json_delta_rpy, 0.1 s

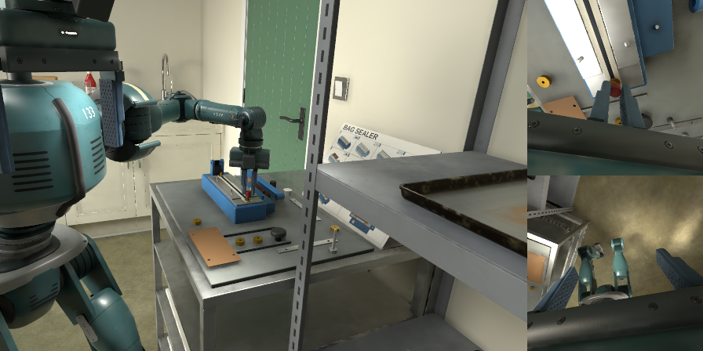R 379 -173 383, 0 0 -100, 0 -100 0, 110. L 249 468 107, 0 0 -100, 92 38 0, 15. Base. Camera 714 -406 481, -41 86 -31, 89 45 5

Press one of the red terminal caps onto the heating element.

{"left": {"position": {"x": 0.0, "y": 0.1, "z": -2.8}, "grip": 0.00}}
